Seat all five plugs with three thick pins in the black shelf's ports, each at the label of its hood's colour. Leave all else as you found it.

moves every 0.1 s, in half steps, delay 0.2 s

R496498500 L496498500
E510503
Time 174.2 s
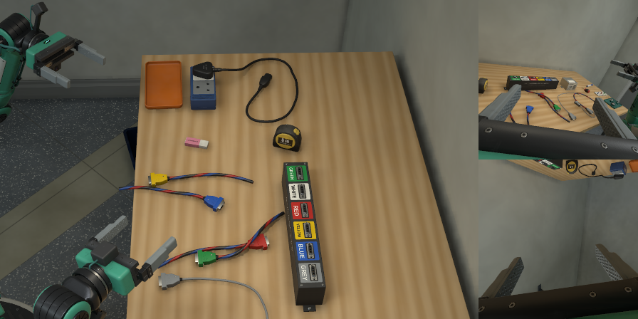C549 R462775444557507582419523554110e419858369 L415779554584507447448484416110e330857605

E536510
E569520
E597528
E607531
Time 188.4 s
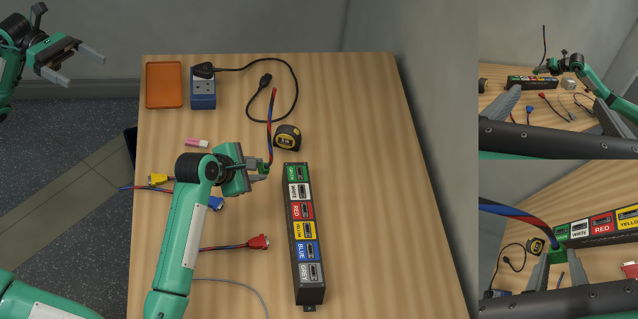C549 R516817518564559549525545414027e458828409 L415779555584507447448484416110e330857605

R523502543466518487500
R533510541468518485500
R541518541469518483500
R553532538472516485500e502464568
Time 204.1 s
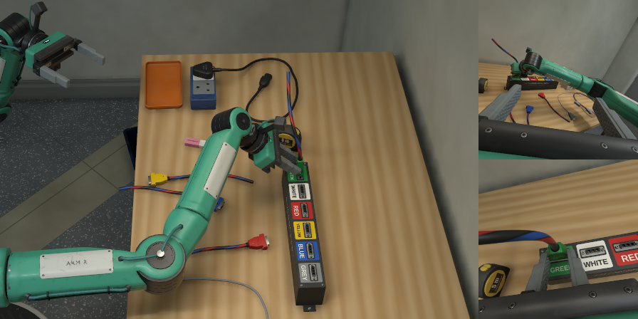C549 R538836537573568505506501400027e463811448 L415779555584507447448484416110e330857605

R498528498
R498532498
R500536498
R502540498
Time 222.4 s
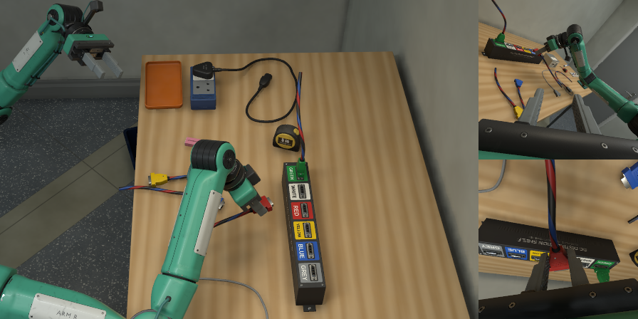C549 R514827501548587512455512589027e461821414 L426797572560514421433454442044e330858604

R477474579491466484500 L519508517494512510500
R473480581493466484500 L520508515492512510500
R469480579492466486500 L518510515492512510500
R463482577492466486500 L518508513494512510500
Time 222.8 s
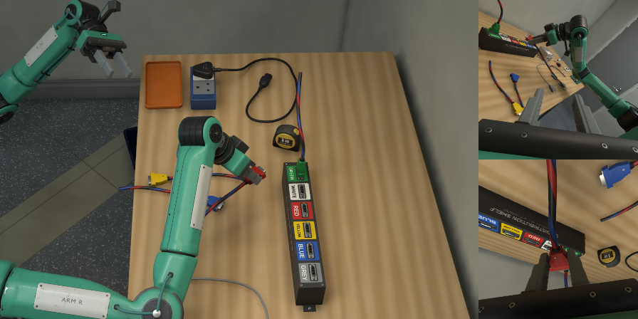C549 R510821517553583519437524574027e463817424 L431799575551513415432446451044e335854604

R457484575492466486500 L520508515494510510500
R452484568492466486500 L520508513494510510500
R448484566492466486500 L520508513494512510500
R440482562493466484500 L520508513494512510500
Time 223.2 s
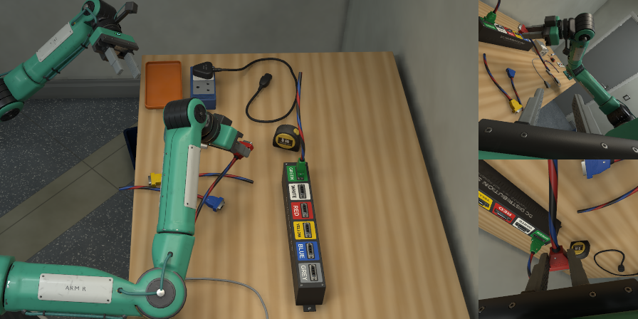C549 R503818533556579527424535554027e464815434 L435801578542512410432439460044e340850603

R436484558491466484500 L520510511494512510500
R430486552490466486500 L520510511494512510500
R428484548490466486500 L522508511492512510500
R425484544492466486500 L522508509492510510500
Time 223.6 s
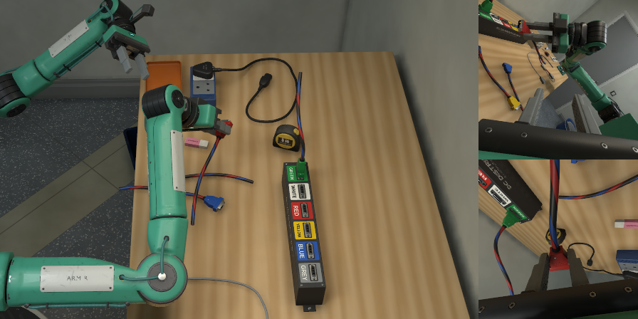C549 R491815546556574536418547532027e463814441 L440803581533510406433432469044e346844602

R425484540492466486500 L522510507494510510500
R421486537492466486500 L528510501496510510500
R421486535490468486500 L532512495496510508500
R419486533492472488500 L527510481496506506500
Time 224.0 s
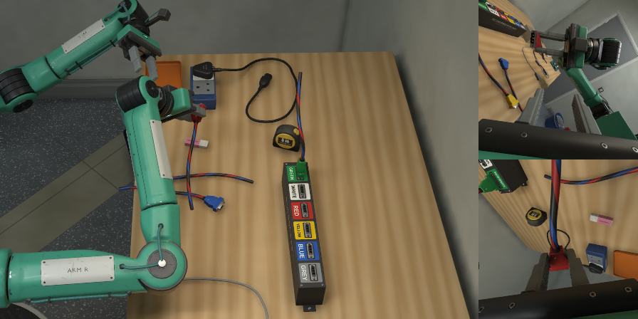C549 R475812556554571546418557508027e463812447 L445806583524507403436426479044e352837599

R419486533494476490500 L517506471
R427488530496484494500 L509502468
R445490522 L503500474
R470494511500498500500
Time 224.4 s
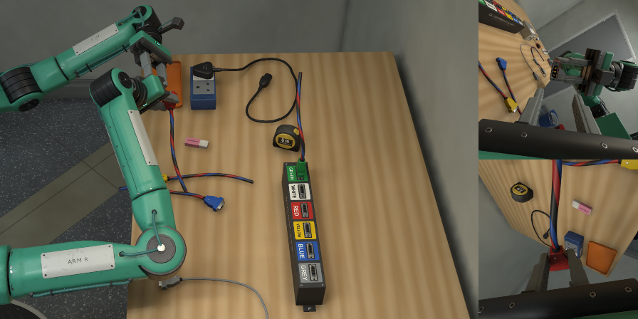C549 R459810563550569553424564489027e462809454 L451808579520506402438423483044e358832595

hold
L498498498
hold
hold
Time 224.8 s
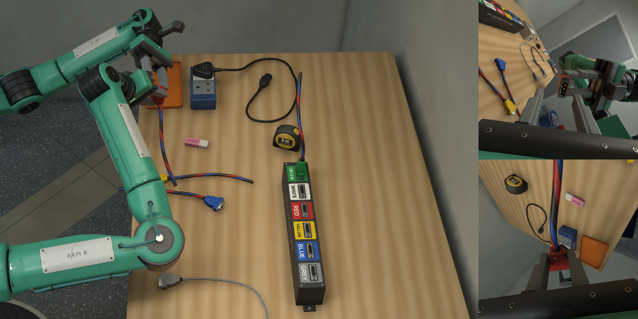C549 R454809565549569553424564488027e461808458 L451808577521506402438423483044e358834594

hold
L496496498
hold
L496496498
hold
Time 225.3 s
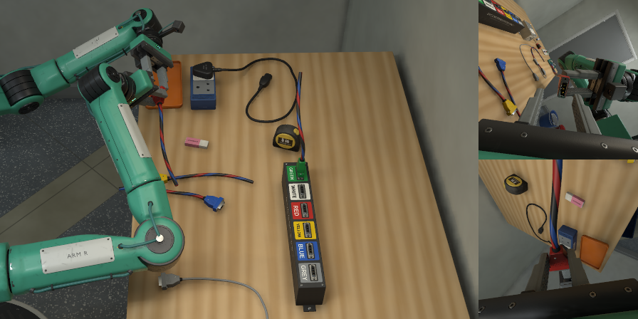C549 R454809565549569553424564488027e461808458 L451808577521506402438423483044e358834594

L496498498
hold
L496496496
L498492488
L501490480500502500500
L503492472
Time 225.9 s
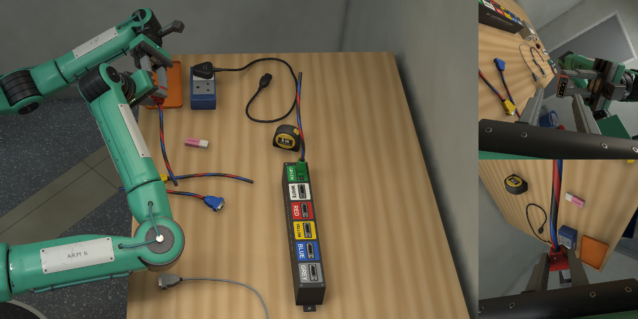C549 R454809565549569553424564488027e461808458 L451808576521506402438423483044e358834595

L503492470500502500500
L503496470
L501496474
L501500480
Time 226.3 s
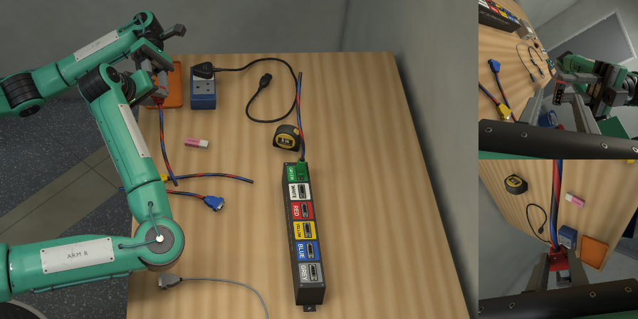C549 R454809565549569553424564488027e461808458 L452806571519506402438423483044e359835593

L500498488
L498498494
Le508498492
hold
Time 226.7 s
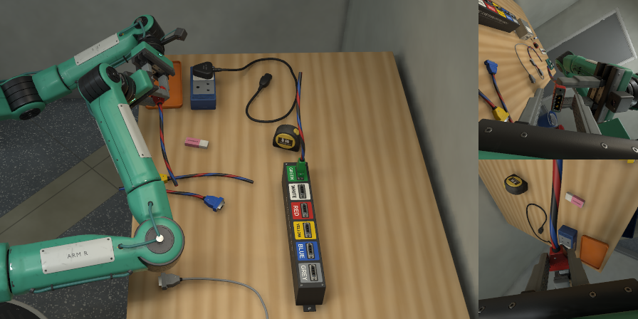C549 R454809565549569553424564488027e461808458 L453806567519506402438423483044e360836592

L498500498500500500460
L498498498500500500460
L498498500500500500460
hold
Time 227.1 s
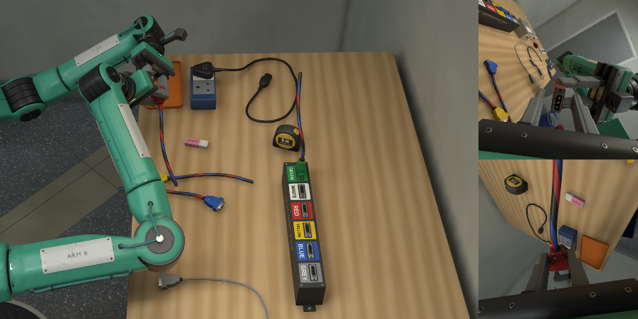C549 R454809565549569553424564488027e461808458 L453806567519506402438423483029e360837591

L496498500
hold
hold
R498498498498500498500
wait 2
R498498500500500500540
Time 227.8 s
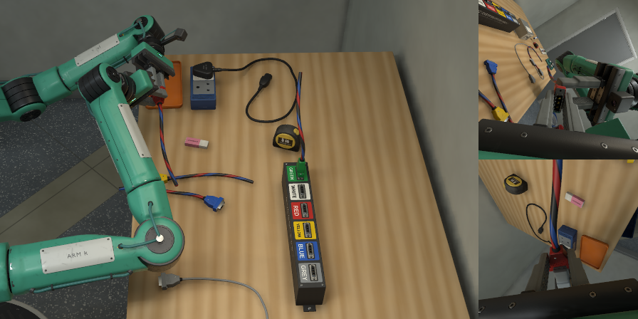C549 R454809565549569553424564488027e461808458 L453806567519506402438423484014e360837591

R498498500500500500540
R498498498500500498539
hold
hold
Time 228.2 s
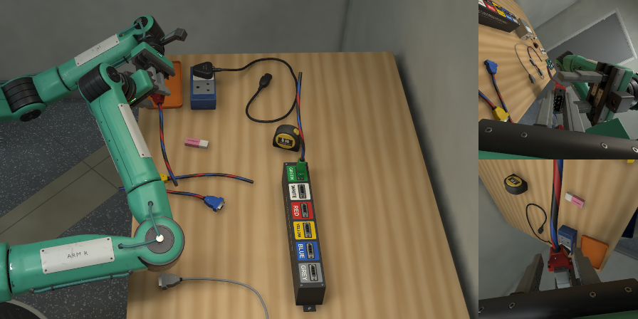C549 R454809565549569553424564488057e461808458 L453806567519506402438423483014e360837591

hold
R492490494
R483478481502498500500
R481474477510492502500 L496496498497500516500
R489484482520484505500 L498496498490498548500
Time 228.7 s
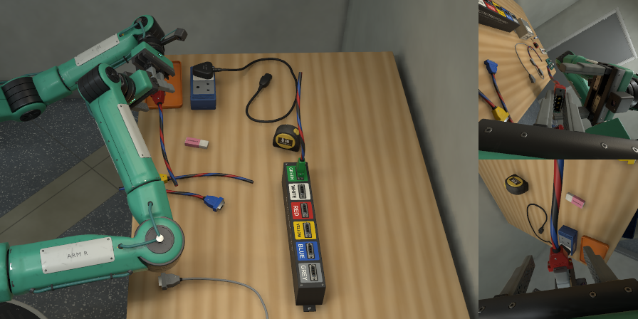C549 R454809565550569553424564488075e461807458 L453807567519506402438423483014e360837591

R498496486526478505500 L498498498483494575500
R502500490528476505500 L498500498479492595500
R500500492528476505500 L496498500478494605500
R498500494526478503500 L496496500476494607500
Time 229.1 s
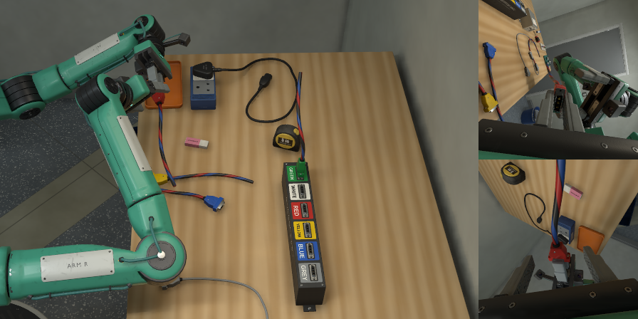C549 R451806561542563566424564488075e463811449 L453806567519506402465407487014e360836592

R500502494524482503500 L498498500476492609500
R502502494518486503500 L498498500476492609500
R502500494512490502500 L496498502478494607500e500486506
L496498502478494607500
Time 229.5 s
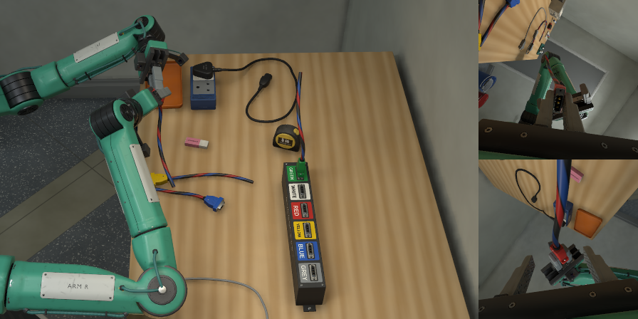C549 R452806560529549582424564488075e463821437 L453807567519506402542409503014e358834595

R496500500 L496498500476492609500
L496496500476492609500
L496496500476492607500
L496498500476492607500
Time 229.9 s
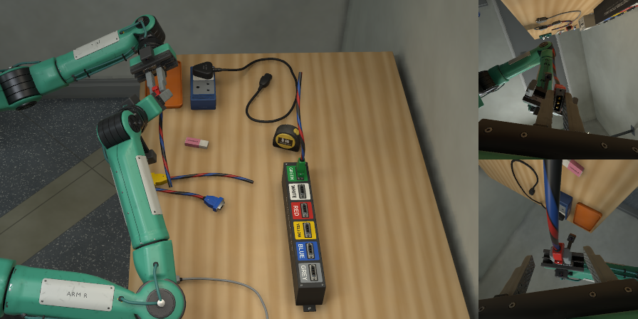C549 R453806559525545586424564488075e462824433 L453807567519506402593467516014e357832597

L496498500476494607500
L496498500476494609500e502486504
L498498500481494585500
L496498498491496542500
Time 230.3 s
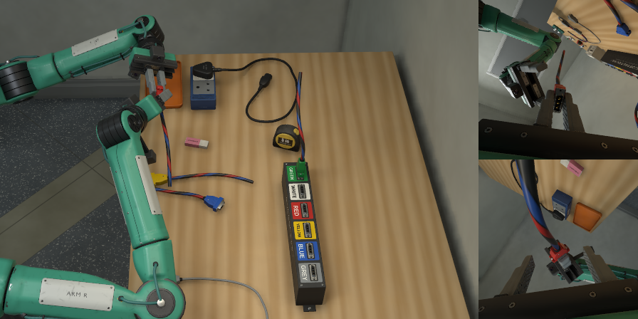C549 R452807559525545586424564488075e462824433 L453806567519506402587546519014e355830600

L496498500498500512500
L496498500
hold
hold
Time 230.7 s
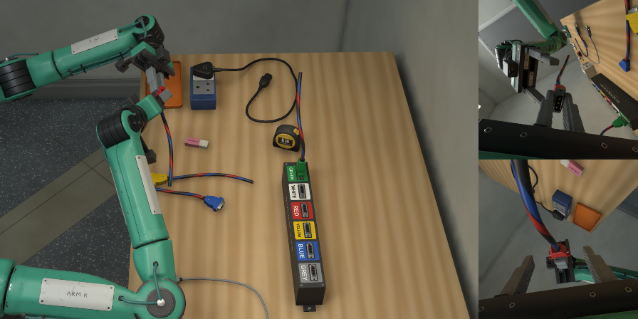C549 R452806559525545586424564488075e462824433 L453807567519506402562577517014e354829601

R500502508
R503506516
R505510524500498500500
R505512528
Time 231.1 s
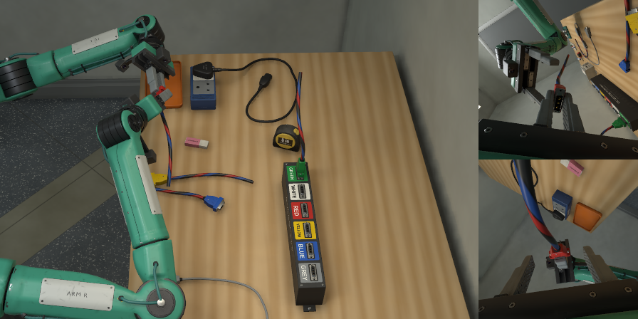C549 R453807560525545586424564489075e462824433 L453806567518506402562577517014e355829601

R503512524
R501508518
hold
R498498502
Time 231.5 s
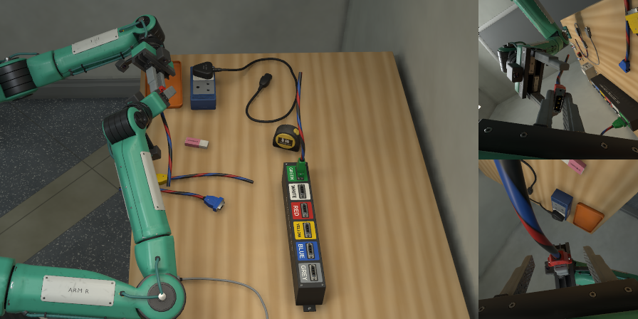C549 R454810565524546586424564488075e462825437 L453807567518506402562577517014e355829601

hold
R498498500500500500460
R498498500500500500460
R498498500500500500460
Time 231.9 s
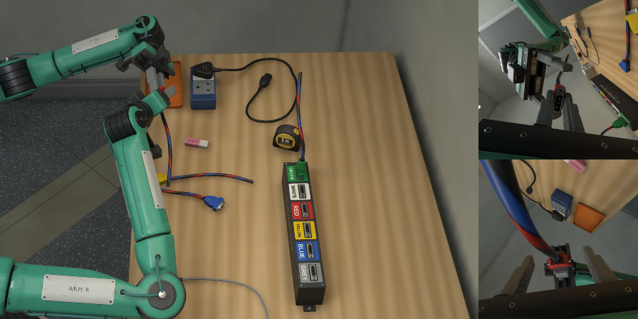C549 R454810566524545586424564488075e462826438 L453807567518506402562577517014e355829601

R498496498500500500460
hold
hold
R496498500
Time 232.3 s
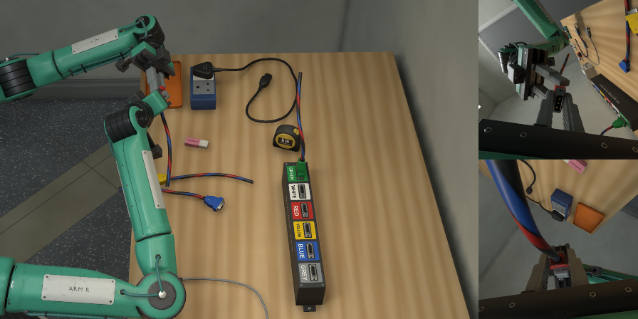C549 R455810566524545586424563488027e462826438 L453807567519506402562577517014e355829601

hold
hold
L498496500500500500526
hold
L496498498
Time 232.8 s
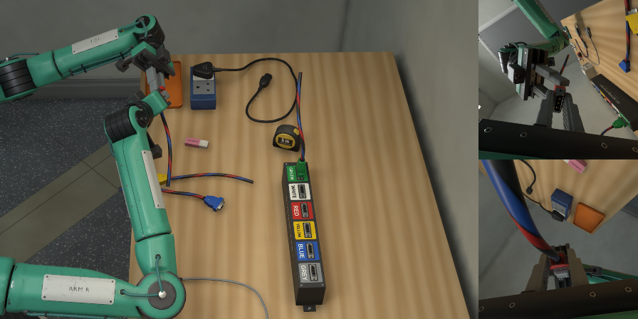C549 R454810566524545586424564488027e462826438 L453807567518506402562577516014e355829601

hold
R506498488 L496498504
R519500469498498498500 L496496512
R536504453492496494500 L493496522
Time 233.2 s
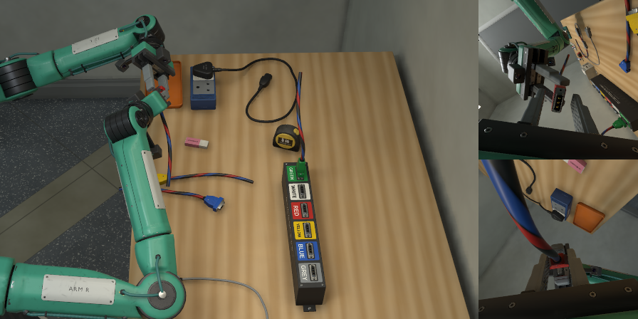C549 R454810566524545586424563488027e462826438 L453806567518506402562577516040e355829601

R552508446480492487500 L489496530
R560508448473490483500 L489496536
R558508454469488481500 L489496538
R551508460469488481500 L489496538
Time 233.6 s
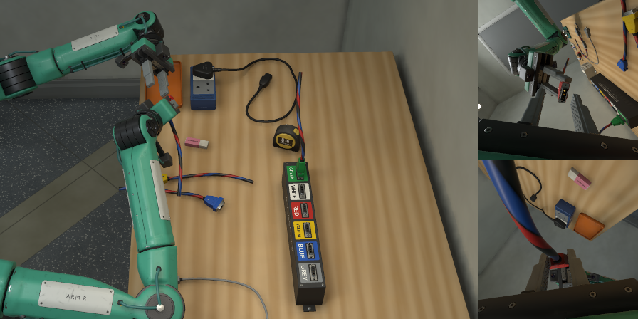C549 R462811558524550584427566481027e462823429 L452806571518506402562577516040e354827601

R549508462469488479500 L489496538
R551506462469488479500 L489494536
R553506460469488479500 L489494534
R553506460469488479500 L489496528
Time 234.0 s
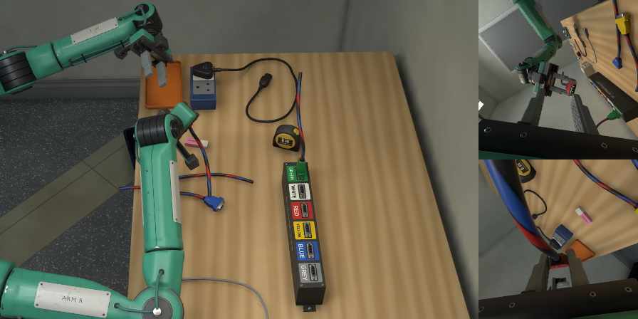C549 R474814549524564573439569460027e463816424 L451806579518506402562577516040e354824602

R553506462469488479500 L491498522
R553506462469488481500 L494496514
R553504460469490481500
R551504460471490479500
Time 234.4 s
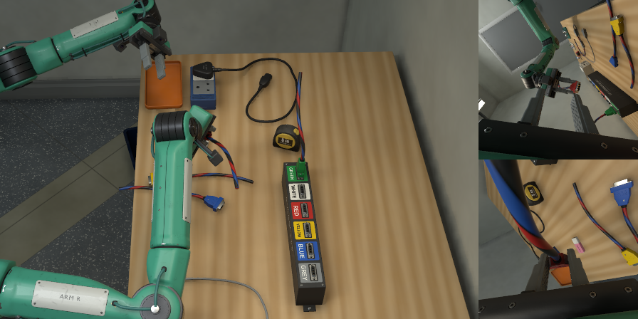C549 R486816540529575560454565440027e463811422 L449805586518506402562577516040e355820603

R553504460471488479500
R553504460469488479500
R553502462469488479500
R553504462469488479500
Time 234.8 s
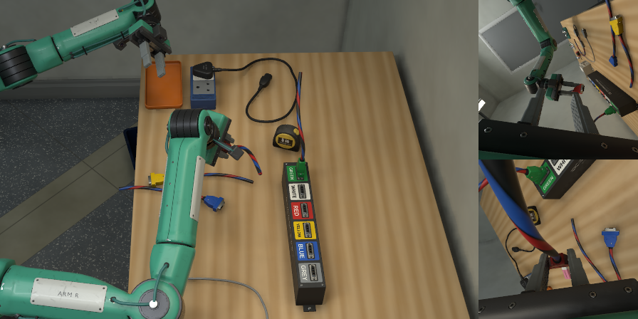C549 R497817532535582545469556423027e463807422 L449805586518506402562577516040e355820603

R553504462469488479500
R555504462469488479500
R555502464471488479500
R555504464469488479500 L494498500
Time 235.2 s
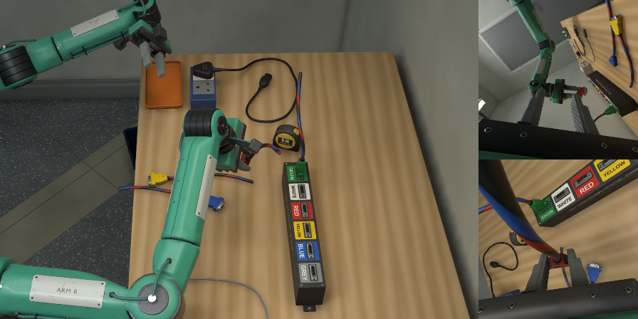C549 R509819523544585530484540410027e463803422 L449805586518506402562577516040e355820603

R555506464469490479500
R557508468471490479500
R559512468471488479500
R565520470475490483500
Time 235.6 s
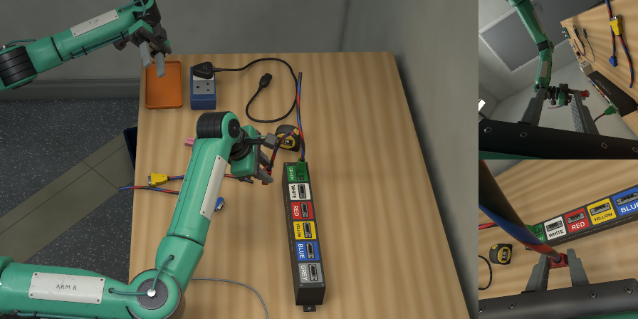C549 R522820516554583515497520402027e463801422 L449805587518506402562577516040e355820603

R573530476480492487500
R568536486488496492500
R552536496
R528524501
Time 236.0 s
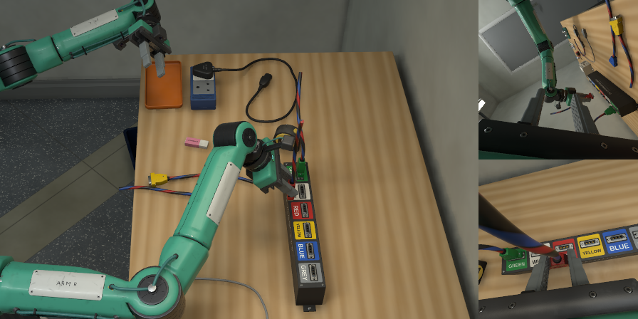C549 R536825509563578504506501400027e464801423 L449805587518506402562577517040e355820603

R508508502
hold
hold
hold
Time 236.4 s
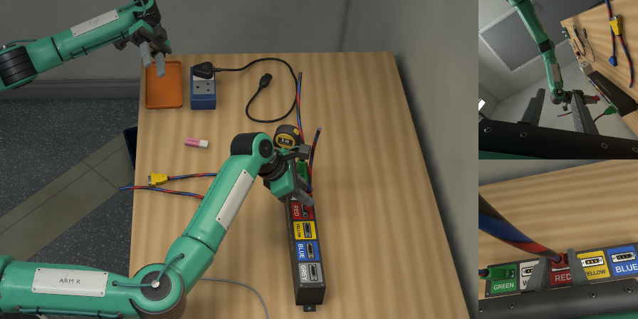C549 R544831509564577503506499400027e464803426 L449805587518506402562577516040e355820603

R498498500
hold
hold
hold
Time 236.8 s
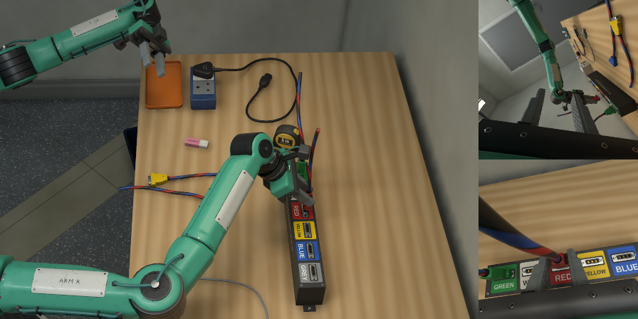C549 R544831509564577503506499400027e464803426 L449805587518506402562577516040e355820603

R496500500
R494504500500500502500
R494508500
R494508500
R494508500
R496506500
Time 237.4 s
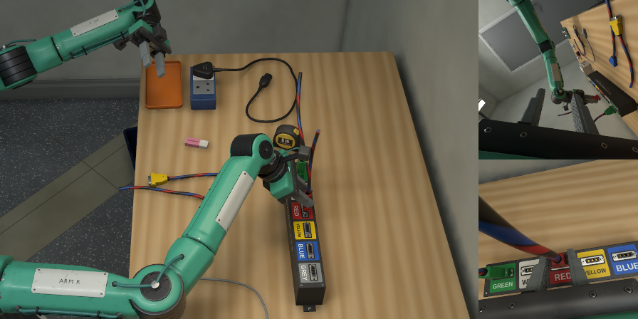C549 R544832509563577503506499400027e464803426 L449805587518506402562577516040e355820603

R496508500
R496508500
R496508500
R496512500
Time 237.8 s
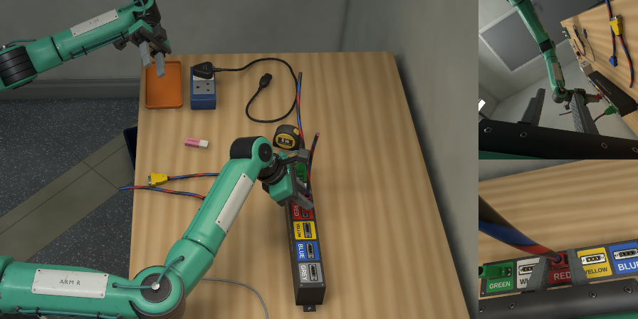C549 R544834509564577503506499400027e464804425 L449805587518506402562577516040e355820603

R496516500
R496520500
R498522500
R498526502
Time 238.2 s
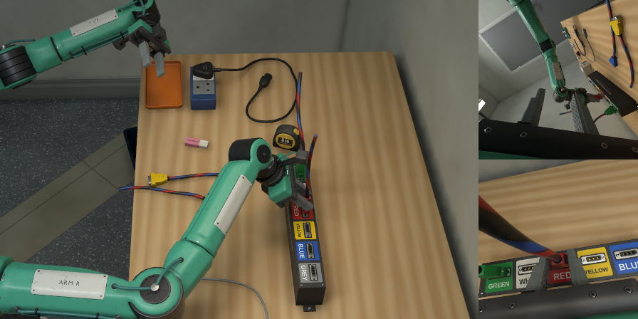C549 R543835509565576504506500400027e464805425 L449805587518506402562577516040e355820603

R498530502
R498532502
R498532500
R498536500
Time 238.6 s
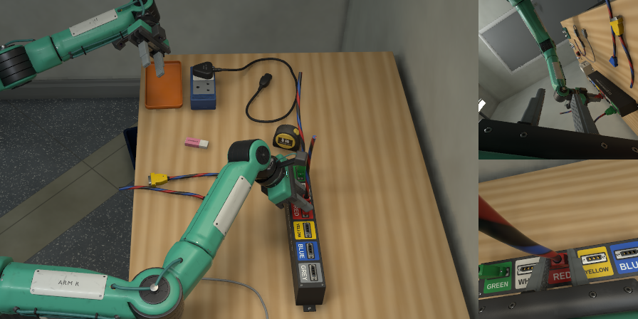C549 R543836509565576504506499400027e464805425 L449805586518506402562577516040e355820603

R498540500
R502502500500500502500
R500502500498500504500
hold
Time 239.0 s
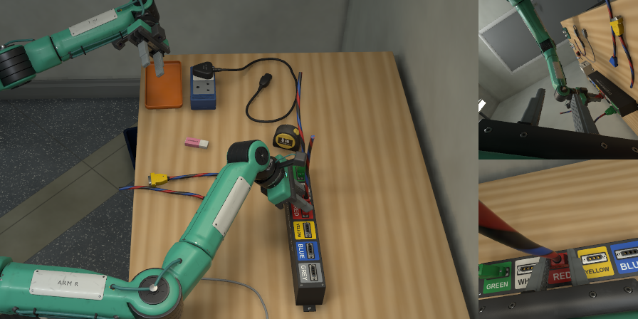C549 R543836509566575504506500400027e464805425 L448805587518506402562577516040e355820603

R498502500500500500500
hold
L496500500
hold
